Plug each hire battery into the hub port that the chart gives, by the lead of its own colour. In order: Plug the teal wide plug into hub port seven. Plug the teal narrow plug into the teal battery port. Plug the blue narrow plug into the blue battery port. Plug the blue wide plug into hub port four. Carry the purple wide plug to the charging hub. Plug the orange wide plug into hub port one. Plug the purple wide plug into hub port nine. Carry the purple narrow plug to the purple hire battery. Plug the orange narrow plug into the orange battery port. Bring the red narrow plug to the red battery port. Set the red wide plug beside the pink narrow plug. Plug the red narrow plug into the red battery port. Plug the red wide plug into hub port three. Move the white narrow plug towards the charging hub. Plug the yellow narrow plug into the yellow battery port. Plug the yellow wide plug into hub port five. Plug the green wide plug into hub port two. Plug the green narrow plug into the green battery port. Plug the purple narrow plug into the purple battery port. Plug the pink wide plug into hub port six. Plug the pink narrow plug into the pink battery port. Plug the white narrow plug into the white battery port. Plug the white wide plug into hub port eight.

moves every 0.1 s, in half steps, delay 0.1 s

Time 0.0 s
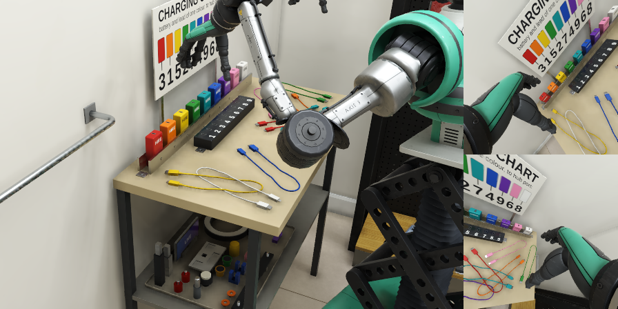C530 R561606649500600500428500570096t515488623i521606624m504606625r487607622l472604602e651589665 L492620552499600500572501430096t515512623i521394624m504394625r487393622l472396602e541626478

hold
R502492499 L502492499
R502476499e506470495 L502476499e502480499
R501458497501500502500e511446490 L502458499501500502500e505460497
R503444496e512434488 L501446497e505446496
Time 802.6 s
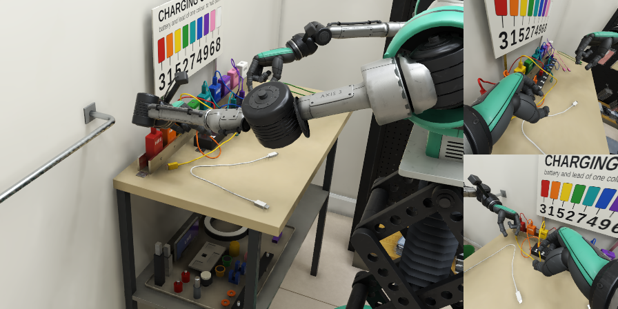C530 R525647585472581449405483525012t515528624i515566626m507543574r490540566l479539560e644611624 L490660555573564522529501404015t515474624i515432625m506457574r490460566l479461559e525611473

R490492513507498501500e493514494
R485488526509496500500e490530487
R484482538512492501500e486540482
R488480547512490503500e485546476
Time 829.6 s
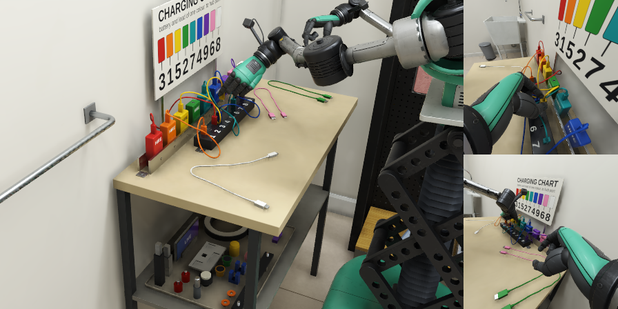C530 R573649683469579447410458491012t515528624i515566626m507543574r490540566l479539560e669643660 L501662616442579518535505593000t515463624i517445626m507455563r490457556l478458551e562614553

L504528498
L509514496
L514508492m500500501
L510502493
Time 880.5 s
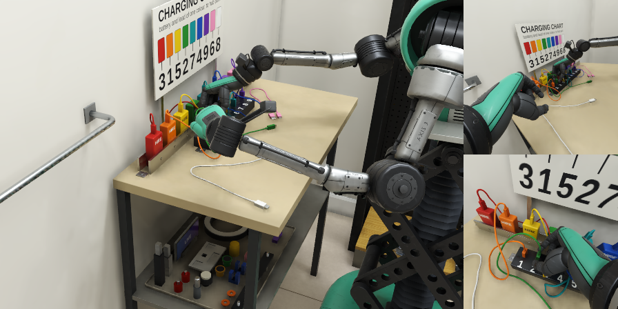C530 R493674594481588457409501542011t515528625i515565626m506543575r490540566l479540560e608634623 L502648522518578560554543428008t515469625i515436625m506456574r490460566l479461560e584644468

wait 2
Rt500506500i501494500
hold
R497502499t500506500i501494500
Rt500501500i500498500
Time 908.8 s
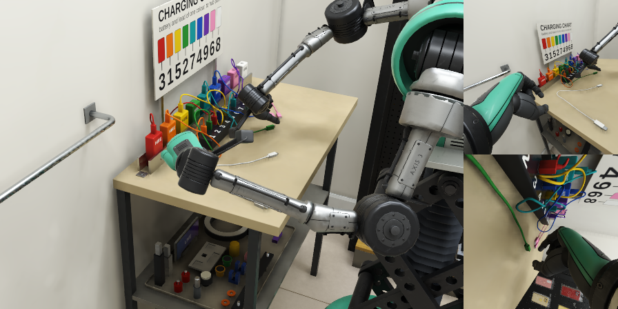C530 R538679606567562542447500585013t515527625i515566626m507544575r490541567l478539560e580604604 L489648491517578560554543428008t515469625i515436625m506456574r490460566l479461560e572644437

R503520497
R502514499
R503510497
R504506494
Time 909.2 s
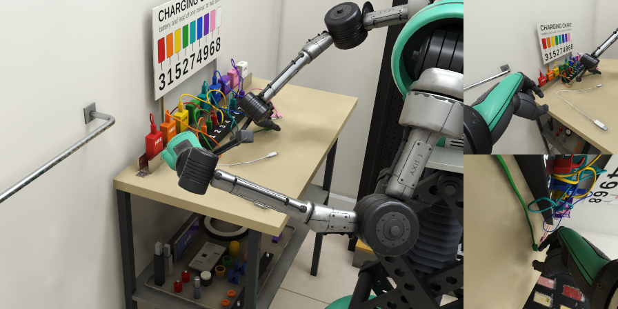C530 R538684606567562542447500585013t515527625i515566626m507544575r490541567l478539560e580607602 L489648491517578560554543428008t515469625i515436625m506456574r490460566l479461560e572644437

R505506491i500499500
R509506490
R510508487i501496499
R510510487i501495499
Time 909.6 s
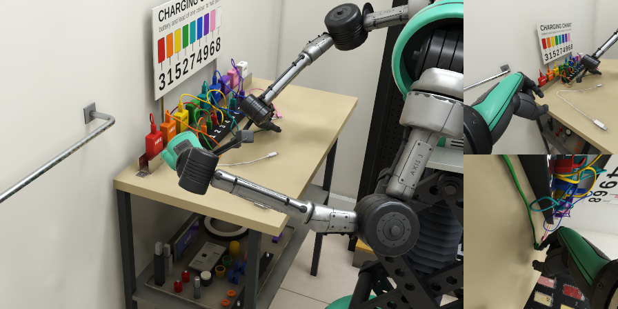C530 R539684604566562542447499585014t515527625i514569626m507544575r490541567l478539560e580607601 L490648491517578560554543428008t515469625i515436625m506456574r490460566l479461560e572643437

R509512490
R506504493
R503492497
R501478502
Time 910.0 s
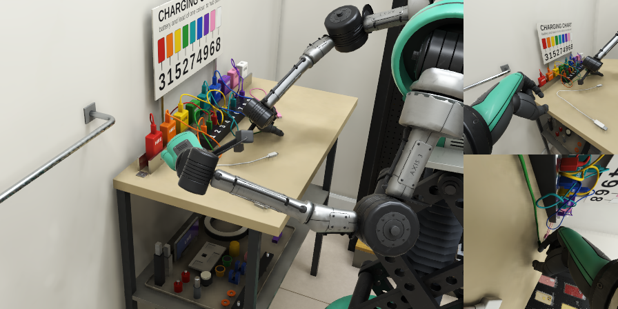C530 R541685602567562542447500585011t515527625i515564625m507544574r490541567l478539560e581609601 L489648491517578560554543428008t515469625i515436625m506456574r490460566l479461560e572644437

R493468514i500501501
R486464523
R483466527i500501500e497474514
R483470527500502500500e496476511
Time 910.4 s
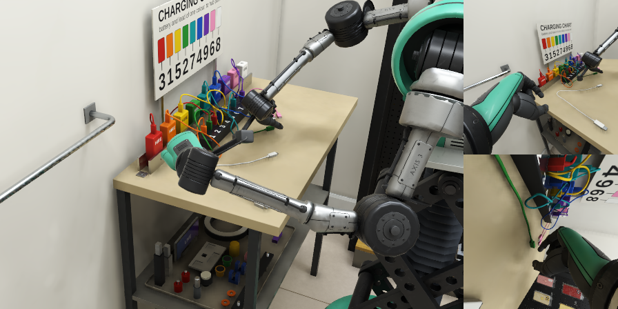C530 R539680604567562542447500585012t515527625i515565626m507544574r490541567l478539560e581605604 L490648491517578560554543428008t515469625i515436625m506456574r490460566l479461560e572643437

R489482516
hold
hold
hold
hold
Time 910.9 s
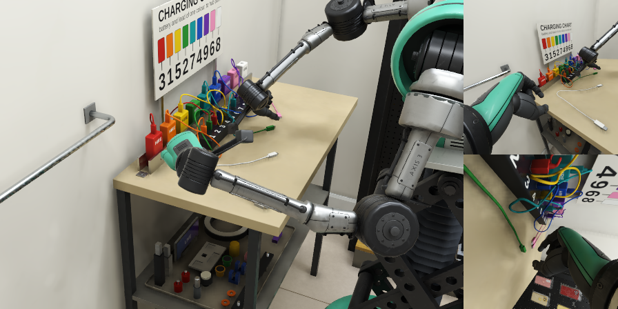C530 R537676608567562541448500585012t515527625i515565625m507544574r490541567l478539560e580602605 L489648491517578560554543428008t515469625i515436625m506456574r490460566l479461560e572644437

R495510509t500502500m499500500
R489520516t501512497i501490497m499500499r500500498l500500499
R486526519500502500500t500503500i500498500m499500500r500500499l501500500
R486528519t501507498i501494499m500500499
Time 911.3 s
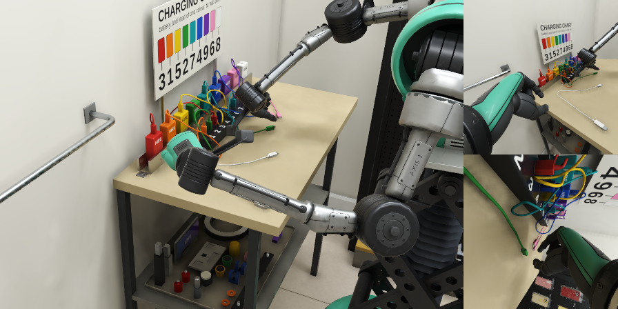C530 R536679610567562541448500585003t515534623i516560624m506544574r490541566l478539559e580603604 L489648491517578560554543428008t515469625i515436625m506456574r490460566l479461560e572644437

R490524513t502517494i503484494m500500497r500500498l500501498
R496518506t500501500i500499500m501500500r500500501l500501500
R499512503t500507498i500494498m500500499r500500499l500500499
R500510500t499490503i498509503m500500502r500500501l500500501
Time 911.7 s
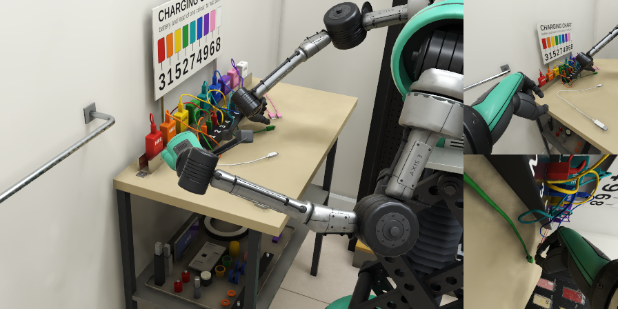C530 R534683612568562540449500586000t516541621i518553622m506544572r490540565l479540558e580607601 L489648491517578560554543428008t515469625i515436625m506456574r490460566l479461560e572644437

hold
hold
R502500499t500494502
hold
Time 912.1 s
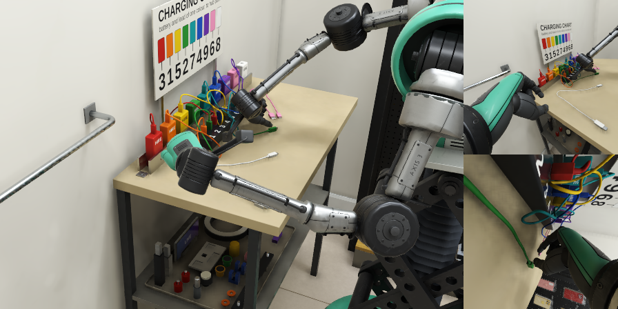C530 R534684612567562541448500586005t515533624i516562625m506544574r490541566l478540559e580607600 L489648491517578560554543428008t515469625i515436625m506456574r490460566l479461560e572644437

Rt501497500
Rt501499500
hold
R501494497
R503490497t501501499
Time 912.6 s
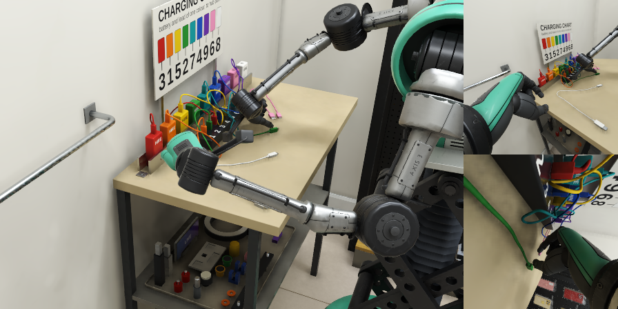C530 R534684612567562541448500586008t515530625i516562625m506544574r490541566l478540559e580607600 L489648491517578560554543428008t515469625i515436625m506456574r490460566l479461560e572644437

R505490491t500502499
R507496491500498500500
R506498493
hold
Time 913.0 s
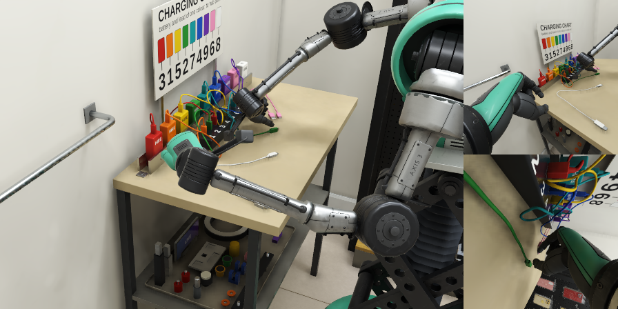C530 R535683610567562541448500585007t515531624i516562625m506544574r490541566l478540559e580607602 L489648491517578560554543428008t515469625i515436625m506456574r490460566l479461560e572644437

hold
R500500500
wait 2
R500502500
R500506500
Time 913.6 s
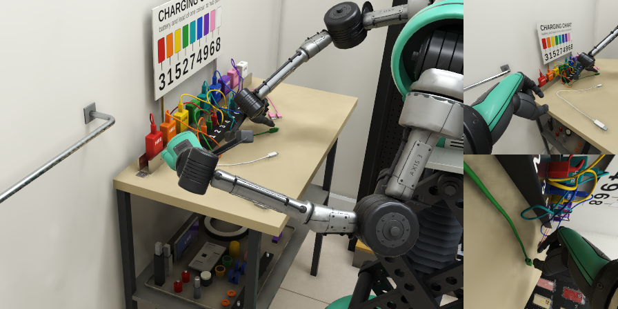C530 R535683610567562541448500585007t515531624i516562625m506544574r490541566l478540559e580606602 L489648491517578560554543428008t515469625i515436625m506456574r490460566l479461560e572644437

R500508500
R500506500
R502506499
Rt502500501
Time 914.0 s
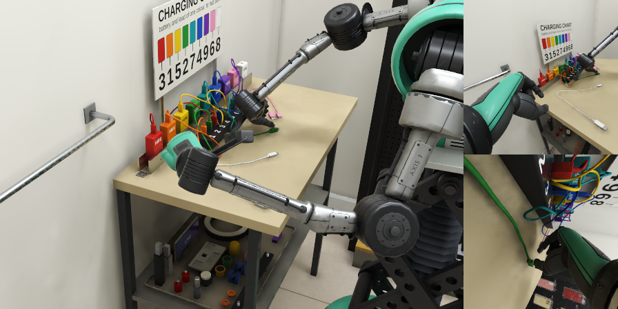C530 R535684610567562541448500585006t513532624i516562625m506544574r490541566l478540559e580607601 L490648491517578560554543428008t515469625i515436625m506456574r490460566l479461560e572644437

Rt503500501
Rt504500501
R500502500t505499500
Rt506499500
hold
Rt507500501
hold
Rt508500501
R500502500
R502494499t508500500
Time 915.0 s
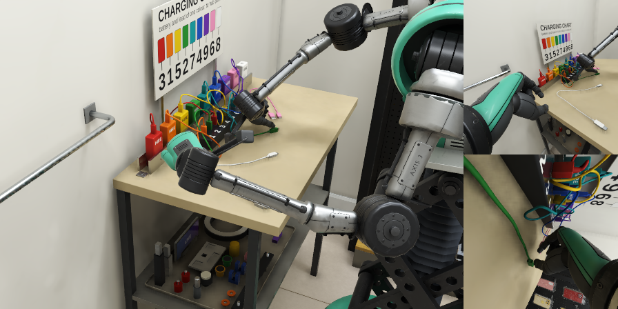C530 R535684610567562541448500585006t513532625i516562625m506544574r490541566l478540559e580607601 L490648491517578560554543428008t515469625i515436625m506456574r490460566l479461560e572644437

R505488496
R511490486500502500500t507500500
R518494477500504500500t503499500
R523498468500504500500t499499500e500498500
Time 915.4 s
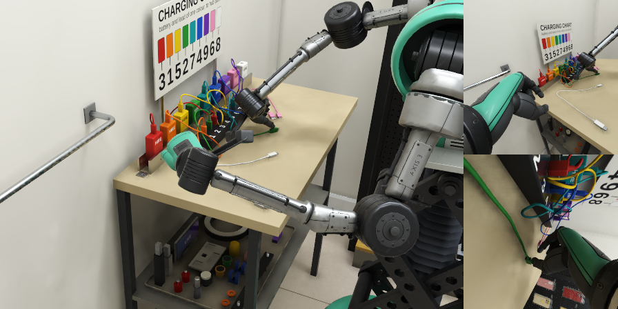C530 R536682609567562541448500585006t520532625i516562625m506544574r490541566l478540559e580606602 L489648491517578560554543428008t515469625i515436625m506456574r490460566l479461560e572644437

R523498468500504500500t496500500e499498498
R514498481t495500500
Rt496500500
hold
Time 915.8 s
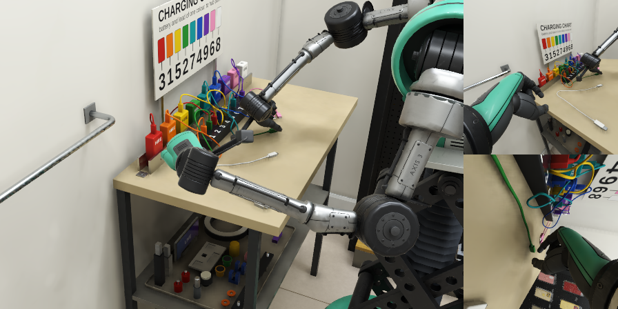C530 R540682603568562539450500587007t517531625i516562625m506544574r490541566l478540559e580606602 L489648491517578560554543428008t515469625i515436625m506456574r490460566l479461560e572644437

hold
R502504499
R502508499
R500510500
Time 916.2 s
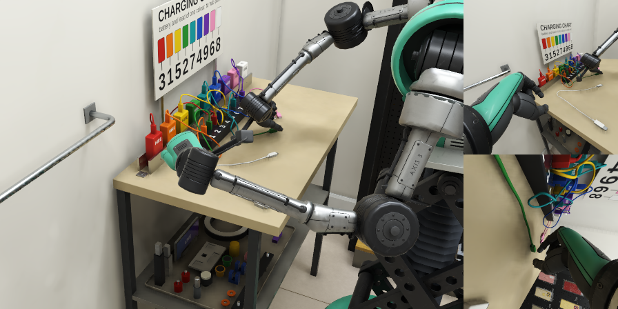C530 R540682603568562539450500587007t515531625i516562625m506544574r490541566l478540559e580607602 L489648491517578560554543428008t515469625i515436625m506456574r490460566l479461560e572644437

R500510500
hold
R500506500
hold
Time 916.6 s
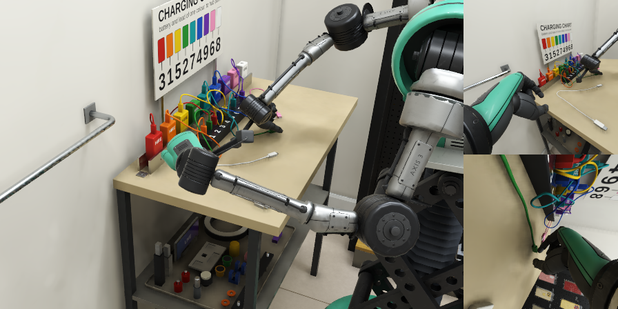C530 R540684603568562539450500587007t515531625i515562625m506544574r490541566l478540559e580608601 L490648491517578560554543428008t515469625i515436625m506456574r490460566l479461560e572644437

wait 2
R505504496
R507504491
R510504487
R510506487
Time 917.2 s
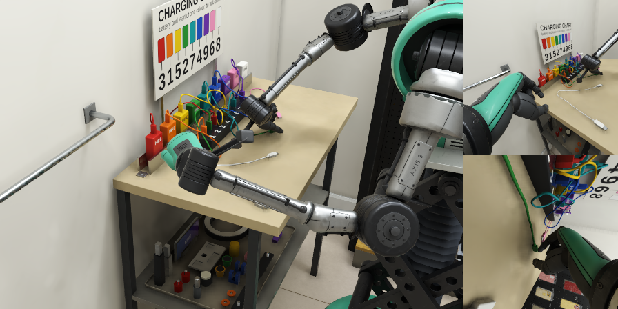C530 R541684602568562540450499587007t515531625i515564626m506544574r490541566l478540559e580608601 L490648491517578560554543428008t515469625i515436625m506456574r490460566l479461560e572644437

R510510487i501497500
R509512490
R504508494
R503506497
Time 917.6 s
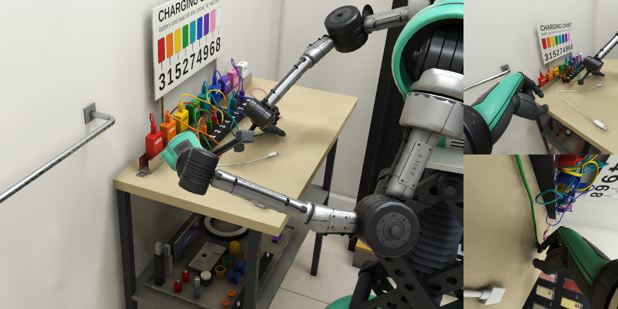C530 R543685599568562539450500587006t515531625i516560625m506544574r490541566l478540559e580609601 L490648491517578560554543428008t515469625i515436625m506456574r490460566l479461560e572644437

hold
Ri499501500
Ri499501500
Ri499501500
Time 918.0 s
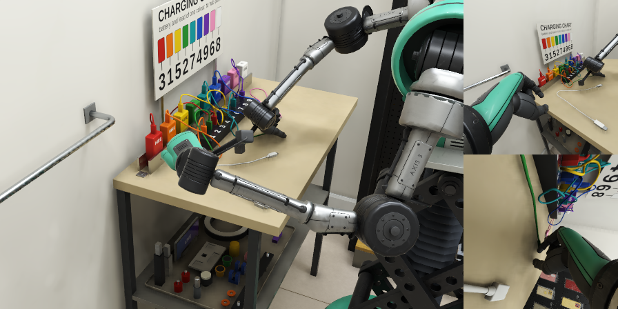C530 R543686599568562539450500587006t515531625i516561626m506544574r490541566l478540559e581609600 L490648491517578560554543428008t515469625i515436625m506456574r490460566l479461560e572644437

hold
hold
R500494500t500497500i499506500
R500486500
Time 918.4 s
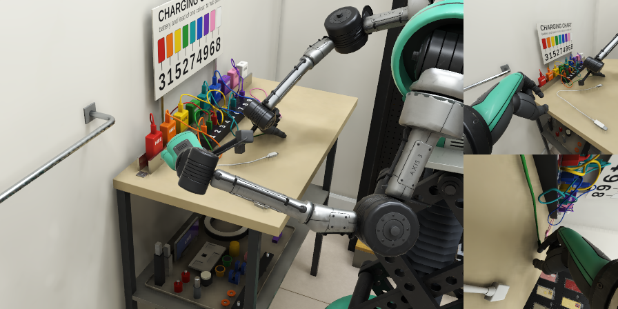C530 R543686599568562539450500587007t515531625i515561626m506544574r490541566l478540559e581609600 L489648491517578560554543428008t515469625i515436625m506456574r490460566l479461560e572644437

R498480505
R494476511i500501500
R487470516i500499500
R483468521
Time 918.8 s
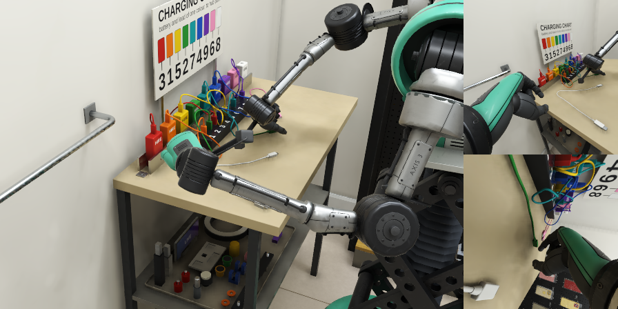C530 R542682600568562539450500587012t515528625i515567626m506544574r490541566l478540559e581607602 L489648491517578560554543428008t515469625i515436625m506456574r490460566l479461560e572644437

R485474522
R488480518
R494488511
hold
